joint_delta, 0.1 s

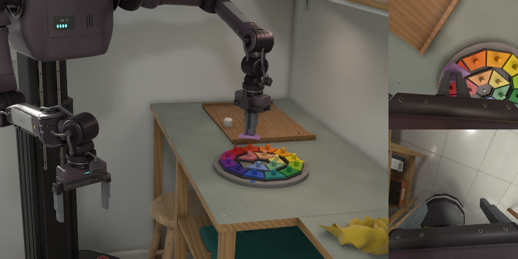R joints 7 -4 -1 92 -24 -100 25, 481 -168 811, 0 0 -100, 0 -100 0, 110. L joints 43 84 -65 95 -69 -6 18, 376 481 862, 0 0 -100, 99 15 0, 11. Torso joints 778. Base. Camera 1632 -748 1465, -74 59 -33, 61 79 3

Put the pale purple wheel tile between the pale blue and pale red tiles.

R500500501500500500500500 L573435459479462475332489
